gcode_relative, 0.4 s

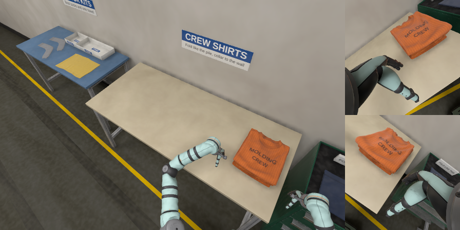R 600 -172 212, -28 24 -93, 96 0 -29, 80, tips 13 -7 104, 17 86 105, 3 86 105. L 598 228 211, -28 -24 -93, -96 -1 29, 80, tips 12 7 104, 18 -86 105, 4 -86 105. Base. Camera 8 105 1317, 50 40 -77, 59 -81 -3

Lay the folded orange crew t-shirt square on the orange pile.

M2
